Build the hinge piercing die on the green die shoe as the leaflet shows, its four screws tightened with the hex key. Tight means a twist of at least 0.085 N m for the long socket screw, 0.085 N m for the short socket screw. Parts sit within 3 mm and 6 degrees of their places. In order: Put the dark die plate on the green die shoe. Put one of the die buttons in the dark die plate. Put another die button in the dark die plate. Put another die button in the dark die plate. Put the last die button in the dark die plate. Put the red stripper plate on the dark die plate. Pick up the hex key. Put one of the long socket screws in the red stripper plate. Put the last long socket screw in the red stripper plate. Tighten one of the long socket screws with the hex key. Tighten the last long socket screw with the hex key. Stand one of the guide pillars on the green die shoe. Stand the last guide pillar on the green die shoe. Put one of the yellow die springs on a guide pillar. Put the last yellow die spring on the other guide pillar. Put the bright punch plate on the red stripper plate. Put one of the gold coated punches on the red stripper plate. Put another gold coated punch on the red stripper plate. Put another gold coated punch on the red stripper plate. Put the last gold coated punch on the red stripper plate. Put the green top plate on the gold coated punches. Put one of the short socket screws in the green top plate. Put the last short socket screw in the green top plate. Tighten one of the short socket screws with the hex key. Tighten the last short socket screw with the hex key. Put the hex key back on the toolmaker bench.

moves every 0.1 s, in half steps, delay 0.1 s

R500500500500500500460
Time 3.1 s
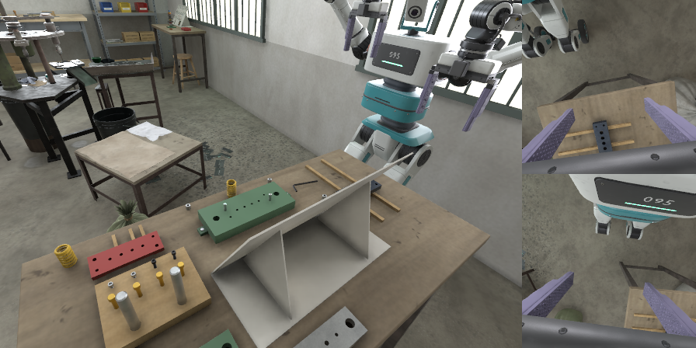C535 R600552541500600500552500414128e578499612 L635576435500600500552500414128e709515446

R492510512500500500460
R477526529500500500460
R456544549
R441560568500500500460e467544575
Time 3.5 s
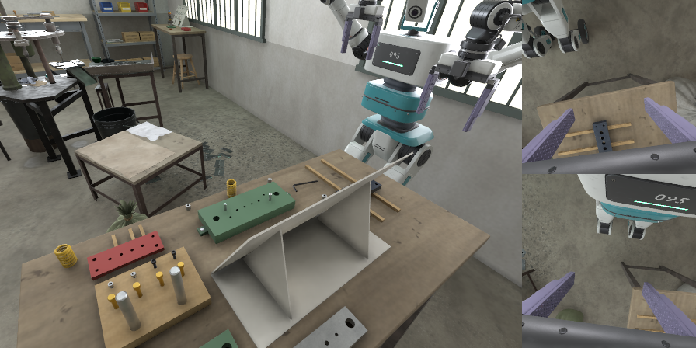C535 R596556545500600499552500414113e576501615 L635576435500600500552500414128e709515446

R435568577500500500460e471552587
R437568577502500500460e477560586
R447560565502500500467e485554570
R460542548
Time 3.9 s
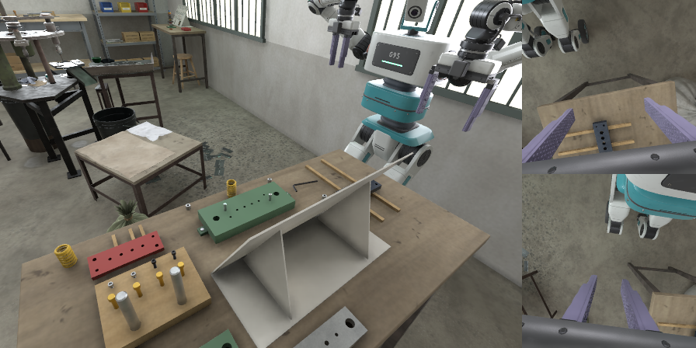C535 R584569560501600499552499414044e569513633 L635576435500600500552500414128e709515446

R477524529
hold
hold
hold
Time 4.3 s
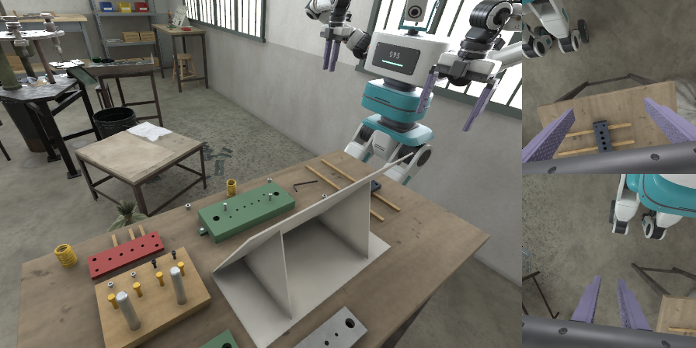C535 R579575567501600500552499414030e568519641 L635576435500600500552500414128e709515446

hold
hold
L502500500
L504500497500498500500
L509498496500494502500
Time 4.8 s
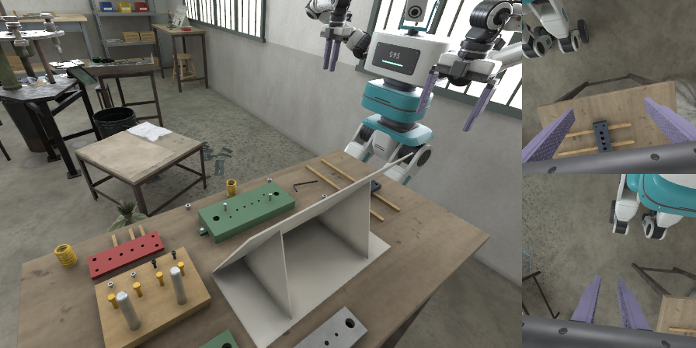C535 R579575567500600500552500414030e568519640 L635576435500600500552500414128e709515446

L513496494503492504500
R500500500 L517498493503492504500e521506502
L521500492503490504500e525506505
L523498494503486506500e529512503
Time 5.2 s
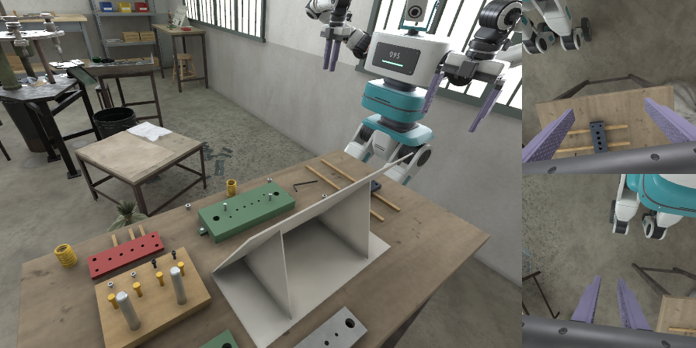C535 R579575567500600500552500414030e568519640 L638576433498600502557503418128e713517446

L525500493505486505500e533518502
L527502493507484505500e533520502
L528504495509484506500e535526502
L526506499510484508500e537530501
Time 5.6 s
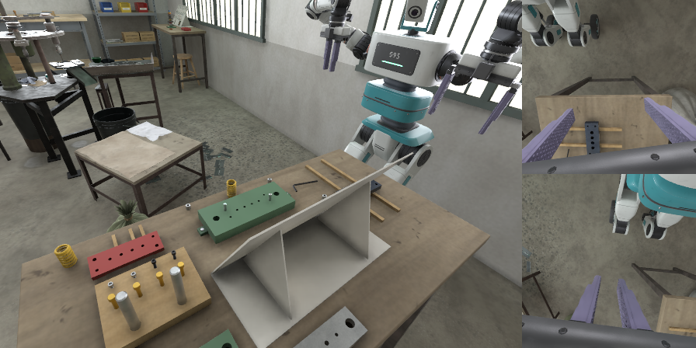C535 R579575567500600500552500414030e568519640 L643576432494600505565508424128e720521446

L525510502510484508500e535534500
L521512506512484508500e532540498
L516514511514486508500e528544497
L511516514516488507500e524546496
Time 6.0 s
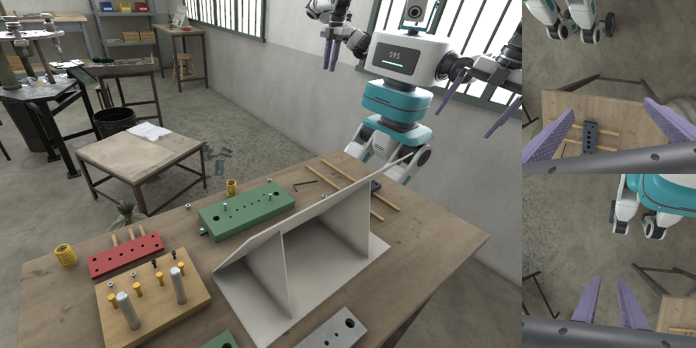C535 R579575567500600500552500414030e568519640 L649578433486598512573518434128e728529446

L504518520516490509500e519550494
L497520527518492509500e513554492
L489518530518494507500e506558489
L484516535518498507500e493556485
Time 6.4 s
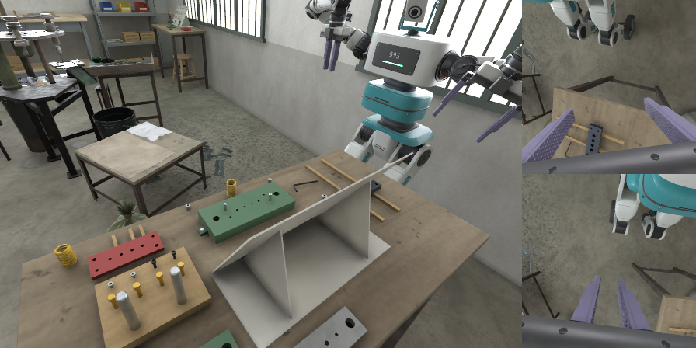C535 R579575567500600500552500414030e568519640 L649582438477594524576533444128e733540445

L477514541516502507500e485554483
L470510546515504505500e478552482
L467508551515506503500e472550481
Re502498500 L465504553513510504500e462542481
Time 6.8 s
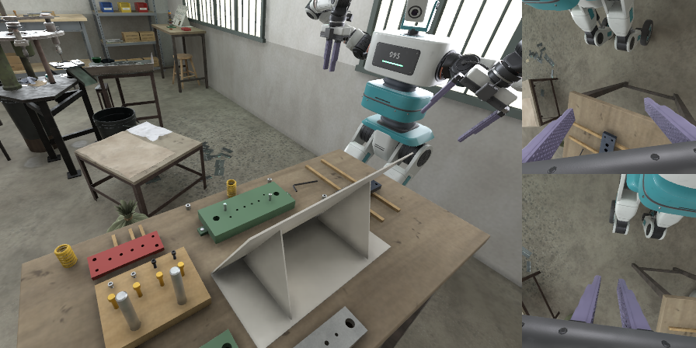C535 R579575567500600500552500414030e568519640 L643585447473590535573543447128e730552442

L461498554509512502500e457534477
L458490561507514503500e445526476
L463490562504516499500e443516478
L468488559500516498500e441508480
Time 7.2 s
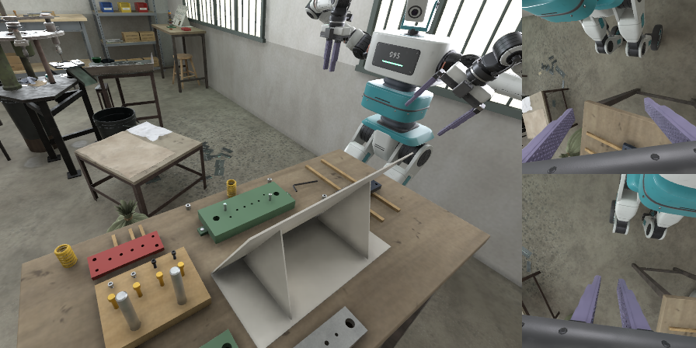C535 R578575567500600500552500414030e568518640 L635584459475587543568547444128e720560437

L472486556496516499500e438498483
L475486553493516497500e438488485
L479486549491516496500e443478488
Re500496500 L484484546489516496500e444472492
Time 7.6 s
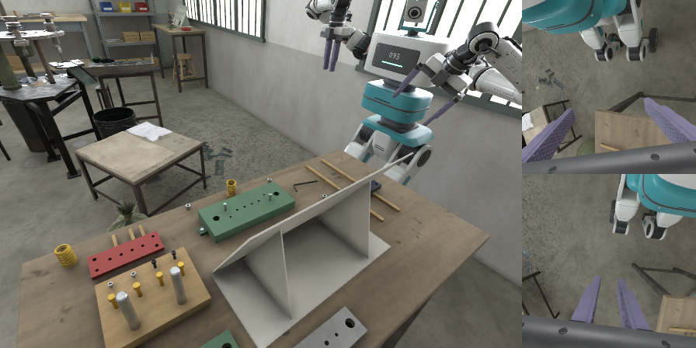C535 R579575567500600500552500414030e568519640 L629581472483589542561543434128e706560433

Re500498502 L487486541487514494500e448466495
L490488536483512495500e451460499
L494488532481510495500e455462500
L498490525481508495500e462462503
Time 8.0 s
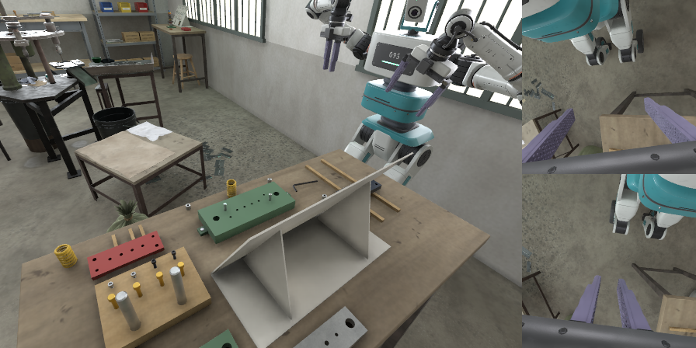C535 R578575567500600500552500414030e568518640 L627579480491594532556531423128e694552432

L499492518481508495500e467458506
L501492516481506495500e471454509
L500492512483504495500e476454511
L501492508483502495500e479460510
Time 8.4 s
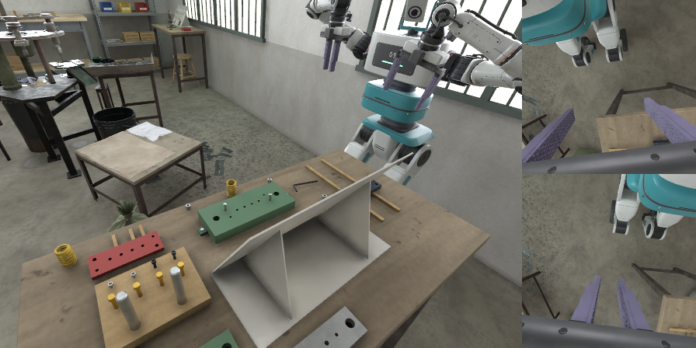C535 R578575567500600500552500414030e568518640 L627577484496598518553517417128e686543433

L503494506483502497500e482464512
L505496503485502497500
L504496501487500498500e490474510
L502496500489500498500
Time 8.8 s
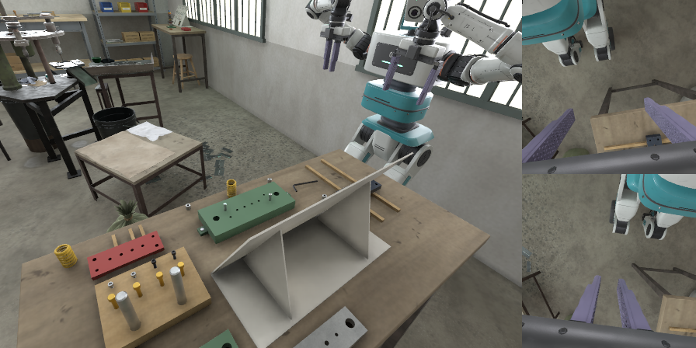C535 R579575567500600500552500414030e568518640 L627575485499600506552505415128e682535436

L502496500492500499500e495480507
L500498500496500499500e499486504
L500498500498500500500e500494502
Le500498502
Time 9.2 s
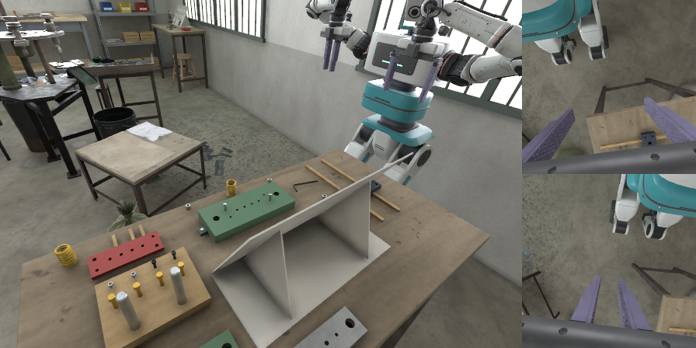C535 R579575567500600500552500414030e568518640 L628575485500600500552500414128e681531437

hold
hold
hold
B501500497
B504500490
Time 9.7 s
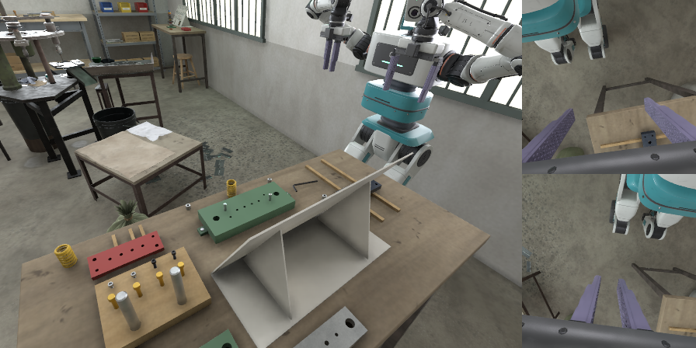C535 R579575567500600500552500414030e568518640 L628575485500600500552500414128e681530437

B508500480
B512500470
B515499460
L498500500 B518499451
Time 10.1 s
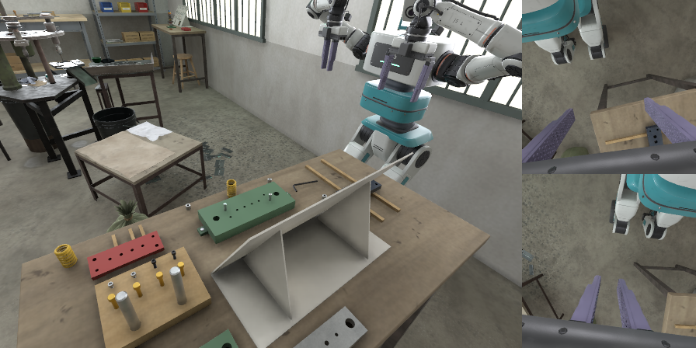C535 R577575569500600500548500412030e570518644 L622575486500600500548500412128e671530435

R498500502 L498500502 B521499444
B524499437
R500500502 B526498431
B528498427
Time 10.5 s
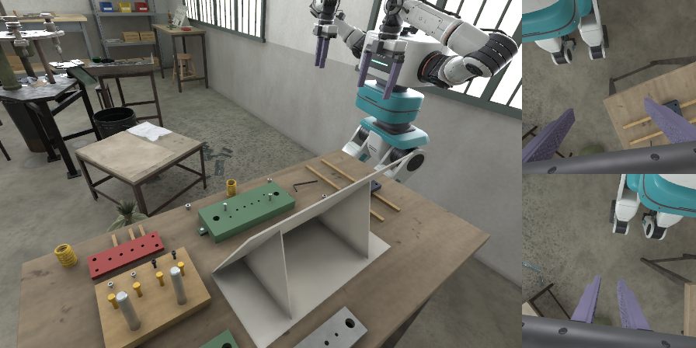C535 R570575582500600500531500405030e576518657 L599575492500600500531500405128e640530433

L498500502 B529498424
B530498422
B530498421
B530498421
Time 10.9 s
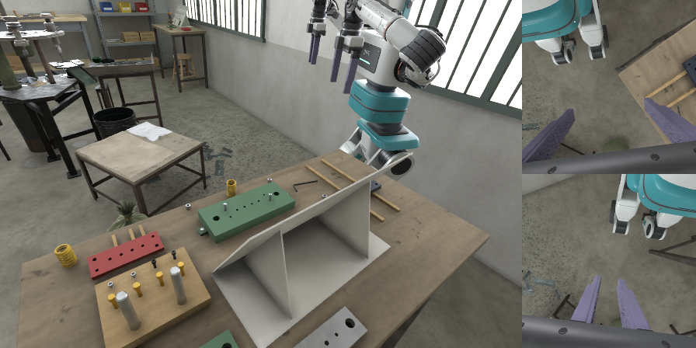C535 R565575598500600500512500401030e588519671 L576575504500600500512500401128e599530439

B529498423
B528498427
B526498431
B524498437
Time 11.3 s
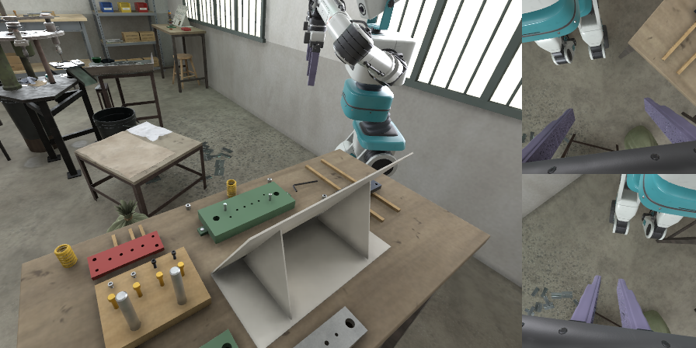C535 R563575619500600500485500401030e603519683 L549575525500600500485500401128e559530454

B521499444
B518499451
R500500498 L502500498 B515499459
B512500469
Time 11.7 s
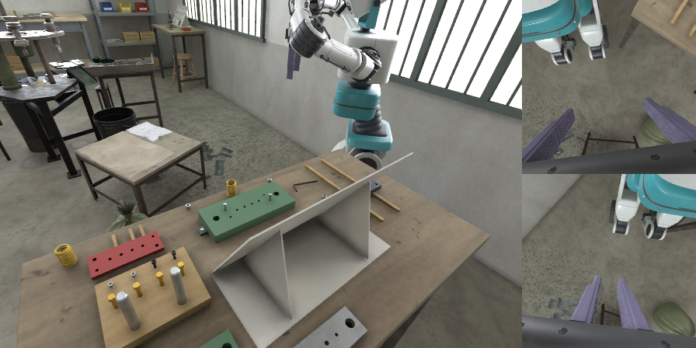C535 R565575632500600500469500405030e615519689 L536575542500600500470500405128e532530472

B508500479
L499500496500500500500 B504500489
R500500498
hold
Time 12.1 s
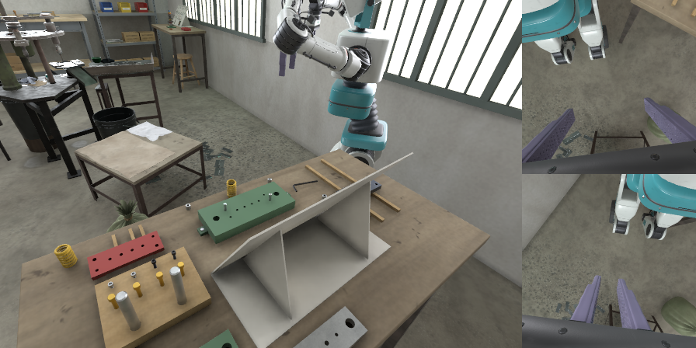C535 R567575639500600500461500408030e621519690 L530575551500600500461500408128e522530480

hold
hold
hold
B501500502
B506500507
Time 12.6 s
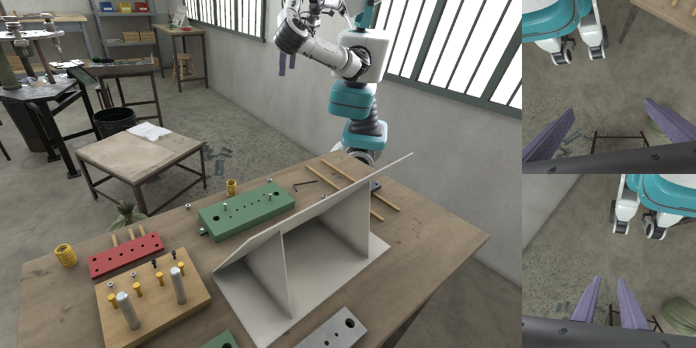C535 R567575638500600500461500408030e620518690 L530575551500600500461500408128e522530480

B512500514
B518500522
B524501529
L500500498 B530501536
